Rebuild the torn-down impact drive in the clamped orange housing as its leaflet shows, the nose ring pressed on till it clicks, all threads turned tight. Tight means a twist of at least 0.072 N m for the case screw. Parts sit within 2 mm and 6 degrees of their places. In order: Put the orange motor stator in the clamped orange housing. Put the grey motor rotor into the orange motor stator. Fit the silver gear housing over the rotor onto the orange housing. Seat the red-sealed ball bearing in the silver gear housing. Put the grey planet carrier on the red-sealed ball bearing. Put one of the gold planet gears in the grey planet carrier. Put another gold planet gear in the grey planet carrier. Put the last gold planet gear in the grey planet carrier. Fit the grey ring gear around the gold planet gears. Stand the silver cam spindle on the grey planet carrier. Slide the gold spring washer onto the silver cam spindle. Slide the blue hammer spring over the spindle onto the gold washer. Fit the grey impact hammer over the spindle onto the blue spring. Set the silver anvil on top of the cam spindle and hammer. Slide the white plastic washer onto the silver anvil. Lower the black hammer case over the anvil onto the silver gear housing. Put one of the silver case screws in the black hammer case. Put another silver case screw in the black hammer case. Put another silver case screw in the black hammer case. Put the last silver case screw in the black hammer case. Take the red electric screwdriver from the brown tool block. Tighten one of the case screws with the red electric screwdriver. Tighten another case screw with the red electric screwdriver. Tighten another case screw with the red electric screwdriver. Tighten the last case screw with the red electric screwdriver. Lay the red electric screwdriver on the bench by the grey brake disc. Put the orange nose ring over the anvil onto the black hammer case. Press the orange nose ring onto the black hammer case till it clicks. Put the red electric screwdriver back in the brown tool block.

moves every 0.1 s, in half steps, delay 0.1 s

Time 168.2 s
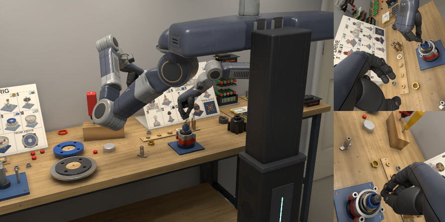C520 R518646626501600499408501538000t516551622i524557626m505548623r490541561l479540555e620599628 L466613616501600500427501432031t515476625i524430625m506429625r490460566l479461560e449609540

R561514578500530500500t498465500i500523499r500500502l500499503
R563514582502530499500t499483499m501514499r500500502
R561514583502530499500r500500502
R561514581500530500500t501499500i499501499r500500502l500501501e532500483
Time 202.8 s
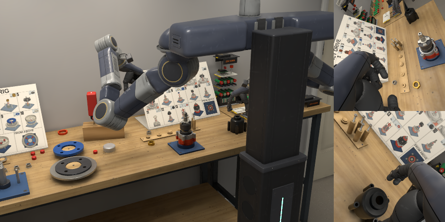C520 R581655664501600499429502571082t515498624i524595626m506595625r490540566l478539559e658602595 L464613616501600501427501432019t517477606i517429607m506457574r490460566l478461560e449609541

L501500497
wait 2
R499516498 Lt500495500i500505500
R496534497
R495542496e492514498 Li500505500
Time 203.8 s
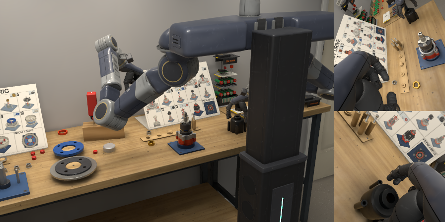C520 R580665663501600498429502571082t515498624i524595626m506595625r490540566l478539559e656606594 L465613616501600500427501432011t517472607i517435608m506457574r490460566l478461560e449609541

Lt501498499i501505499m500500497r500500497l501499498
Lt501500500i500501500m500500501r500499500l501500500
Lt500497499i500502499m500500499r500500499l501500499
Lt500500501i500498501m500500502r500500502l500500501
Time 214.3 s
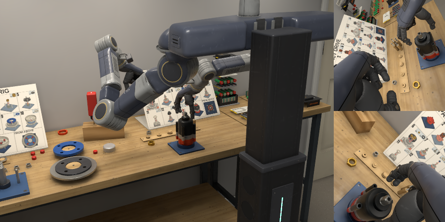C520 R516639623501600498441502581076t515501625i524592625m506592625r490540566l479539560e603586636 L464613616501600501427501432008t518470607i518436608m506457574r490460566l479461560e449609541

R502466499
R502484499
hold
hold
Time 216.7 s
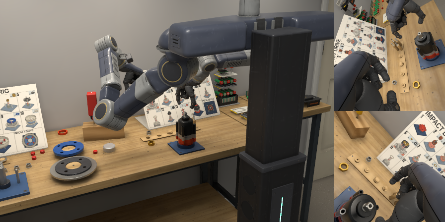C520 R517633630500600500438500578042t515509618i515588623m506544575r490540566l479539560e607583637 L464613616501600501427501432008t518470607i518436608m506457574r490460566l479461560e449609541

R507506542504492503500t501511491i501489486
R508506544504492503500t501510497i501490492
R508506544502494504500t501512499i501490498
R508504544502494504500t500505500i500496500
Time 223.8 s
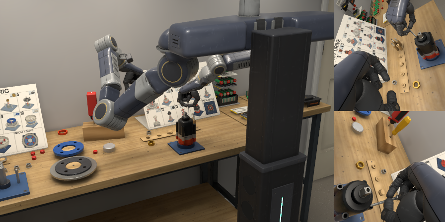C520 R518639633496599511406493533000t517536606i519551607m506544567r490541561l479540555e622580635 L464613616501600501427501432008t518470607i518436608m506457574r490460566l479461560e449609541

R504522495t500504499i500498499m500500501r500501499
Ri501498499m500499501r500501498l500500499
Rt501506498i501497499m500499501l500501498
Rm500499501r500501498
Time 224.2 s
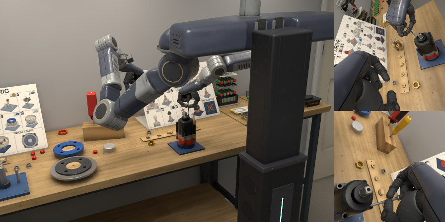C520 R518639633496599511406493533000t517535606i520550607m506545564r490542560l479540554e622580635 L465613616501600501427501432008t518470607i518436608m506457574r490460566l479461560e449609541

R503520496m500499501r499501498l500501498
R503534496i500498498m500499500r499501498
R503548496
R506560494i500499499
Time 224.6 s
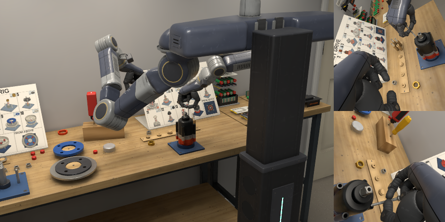C520 R518640633496599512406492533000t517534607i520548606m506546561r490543557l478541552e622581635 L465613616501600501427501432008t518470607i518436608m506457574r490460566l479461560e449609541

R504572495r500500499l500500499e499540489
R504578498e500542488
R495538503t500507497i500497499e502526492
Re503510496
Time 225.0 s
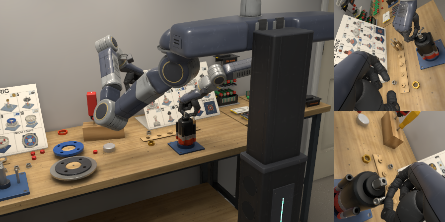C520 R519650633498599510406494533000t518537606i520549605m506545562r490543556l478542551e621586633 L464613616501600500427501432008t518470607i518436608m506457574r490460566l479461560e449609541

R504504486501500502500
Rt501504498m500500501l501500501
R501496493t501504498r500500501
Rt501504498i501496498
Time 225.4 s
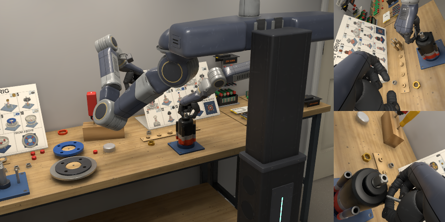C520 R519652633497599511406493534000t517539606i520550607m506545563r490543556l478542551e622588633 L465613616500600501427501432008t518470607i518436608m506457574r490460566l479461560e449609541

hold
R501498497r500501499
R503496496m500500499l500500499
R504496498
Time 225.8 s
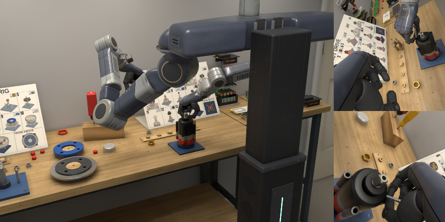C520 R519652633497599511406493534000t517539606i520550607m506545563r490543557l478542552e622588633 L464613616501600500427501432008t518470607i518436608m506457574r490460566l479461560e449609541

R503496501
R504496503
R504496503
R504496503t501502499i500498499m500500501r500499501l501500501
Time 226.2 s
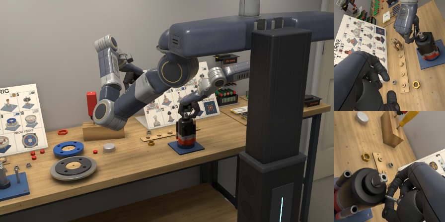C520 R519652634497599511406493534000t517539606i520550607m506545563r490543556l478542551e622588633 L464613616501600501427501432008t518470607i518436608m506457574r490460566l479461560e449609541

Rm500500503r500499502l501499502
R503498501i500499499m500500504r500499503l501499503
Rm500499503
Rt501503499i500498499
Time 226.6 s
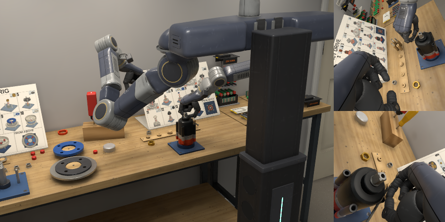C520 R520651634497599511406493534000t517539606i520550607m506544565r490542558l479541553e623587633 L464613616501600501427501432008t518470607i518436608m506457574r490460566l479461560e449609541

Ri500497499
Rt501504498m500500499r500500499l500500499
Ri501496498m500501498
Rm500501498r500501498l500501498
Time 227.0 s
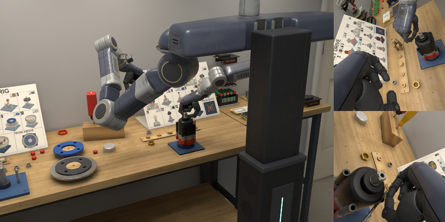C520 R520651635497599511406493534000t517539606i519550607m506544566r490542559l479540553e623587633 L464613616501600500427501432008t518470607i518436608m506457574r490460566l479461560e449609541

R502500499t500502499i500499499r500500499l500501499
R502498504m500500501r500500501l500500501
R503498505m500499502r500499502
R506498506t501501499m500499503l501499502
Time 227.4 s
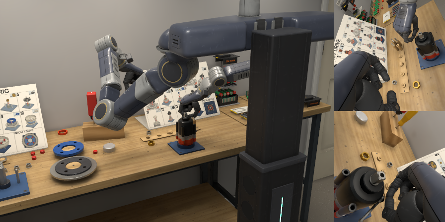C520 R520651635497599511406493534000t517539606i519550607m506545565r490542558l478541552e623587633 L464613616501600501427501432008t518470607i518436608m506457574r490460566l479461560e449609541

R505498504m500500502
R505498504r500500501
R503486505
R504470507e502470508
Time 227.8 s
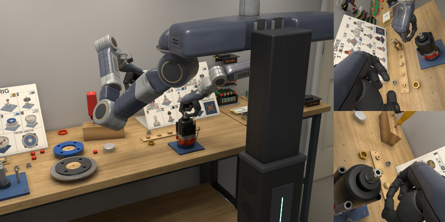C520 R520651636497599511406493534000t517539606i519550607m507544567r490542560l479540554e624586633 L464613616501600501427501432008t518470607i518436608m506457574r490460566l479461560e449609541

R504458507e503462510
R504454507e502462508
R506452506
R506452506
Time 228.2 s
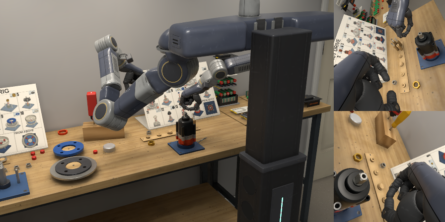C520 R521643638497599511406493534000t517539606i519550607m507544567r490542560l479540554e624579634 L464613616501600500427501432008t518470607i518436608m506457574r490460566l479461560e449609541

R506456506
R503458505
R502468504
hold
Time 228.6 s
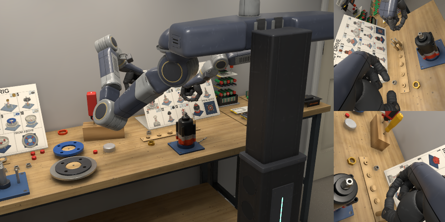C520 R522633640497599511406493534000t517539606i519550607m507544567r490542560l479540554e626572635 L464613616501600501427501432008t518470607i518436608m506457574r490460566l479461560e449609541

hold
hold
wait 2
Lt500503504i499496506m500500504
Lt501510512i500483515m499496521
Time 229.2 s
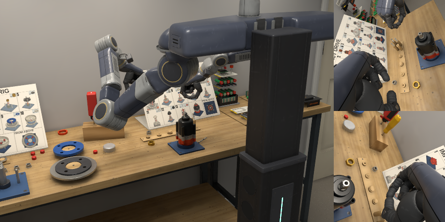C520 R522631641497599511406493534000t517539606i519550607m507544567r490542560l479540554e626571635 L464613616501600501427501432009t518470607i518436608m506457574r490460566l479461560e449609541

Lt500528517i500468516m498475542
Lt498533512i503466508m499452543
Rt500502499 Lt498528504i505481501m500444526
Lt498515499i506495500m502463508
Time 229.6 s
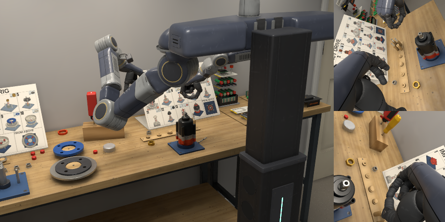C520 R522632641497599511406493534000t517539606i519550607m507544567r490542560l479540554e626571635 L464613616501600501427501432076t517502625i519398625m504422623r490460566l479461560e449609541

Li504497499m502482500
Lt499502499m501494499
R504496500 L504500500t499495501i500503500m500504500
R521486509499492498500 L526504502500502500500t499492501i500503500m500510500
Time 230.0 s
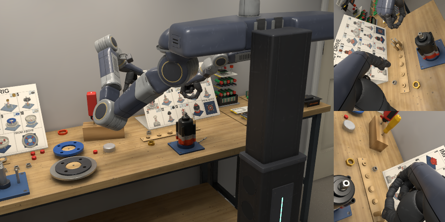C520 R522631641497599511406493534000t517539606i519550607m507544567r490542560l479540554e626571635 L464613616501600501427501432096t515511623i524398625m506394625r490460566l479461560e449609541

R541476521496484497500e539458488 L550508504500504500500t500492501m500505500e508506507
R561468532494478497500e555456479 L573512508500506500500m500504500e513510511
R571462538494472497500 L585516510500506500500m500502500
R574458539494470497500 L591518512501506502500
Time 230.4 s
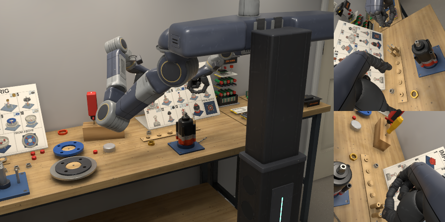C520 R532626646498600507402496521000t517539606i519550607m507544567r490542560l479540554e634564632 L476615617501600500425501434083t515502625i523405627m506403625r490460566l479461560e451611542

R573458537491470496500 L591516512500508500500t500498500i501493498
R569460535491470496500 L591516512500508500500t500493501i500495499m500503500r500500498l500500498
R566462532494470497500 L588518511500506500500t499500500i500497498m500501500r500501500l501500500
R554468527494476497500e507500496 L588522511502506499500t500502500i500499499r500500501
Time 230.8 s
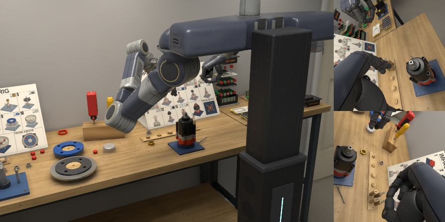C520 R548617654499600501400499499000t517539606i519550607m507544567r490542560l479540554e644566626 L497619620500600500421500439080t515498625i523401626m506405625r490460565l478461559e457614547

R540476519496482497500 L585526510502508499500i500501499r500500501l500500501e523510521
R521486509499490498500 L570540507500506500500i500502500e525510509
L552552503500504500500t500496500i500501500m500502500r500500499l500500499e527518494
L531554499t500500499i500502500m500499500r500499500l501500500e520526487
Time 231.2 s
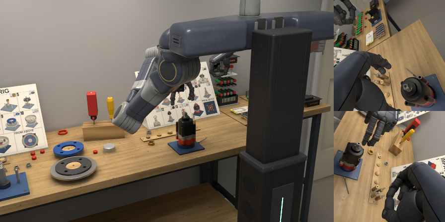C520 R555613658500600499401500488000t517539606i519550607m507544567r490542560l479540554e646565625 L514627623500600500418500442082t515501625i523403626m506405625r490460566l479461560e462617552

L511542499t500498500m500501500
R499498498 L501524497t500503500m500499500r500500501l500500501
L499506498
hold
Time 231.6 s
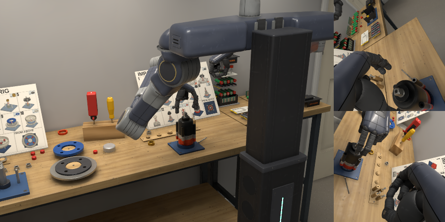C520 R555613658500600499401500488000t517539606i519550607m507544567r490542560l479540554e646566625 L516635623500600500418500443080t515501625i523404626m506405625r490460566l479461560e466621549

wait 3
R498500496 L498498496
hold
L498498496
R498498496
L499498498
hold
L499508498
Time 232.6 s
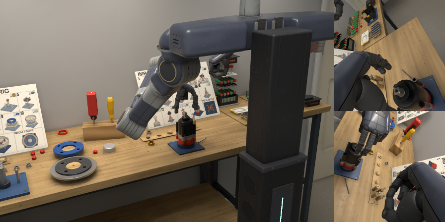C520 R555613658500600499401500488000t517539606i519550607m507544567r490542560l479540554e646566625 L516635623500600500418500443082t515502625i523404626m506405625r490460567l479461560e466621549

L498522496
L500532496
L500534496
L498534496
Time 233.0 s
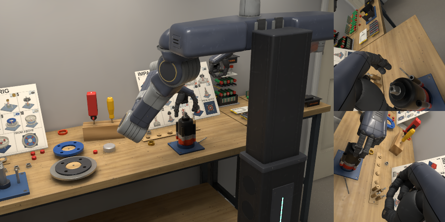C520 R555613658500600499401500488000t517539606i519550607m507544567r490542560l479540554e646566625 L516640623500600500418500443082t515502625i523404626m506405625r490460567l479461560e467623547

L498532496
L499532498
L499534498
L498526496
